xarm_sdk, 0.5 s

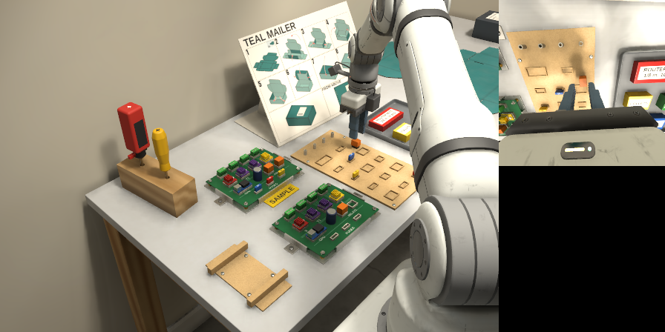R 531 -498 52, -1 0 -100, 4 -100 0, 25. Base. Camera -37 409 715, 59 -55 -59, -70 -71 -4
arm.set_servo_cartesian([531.0, -497.7, 51.9, -179.8, 0.4, 2.4])
arm.set_gripper_position(191)
base.move(0.0, 0.0, 0.0)

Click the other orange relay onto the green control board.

arm.set_servo_cartesian([533.4, -500.1, 41.4, -179.8, -0.1, 1.2])
base.move(0.1, 0.0, 0.0)
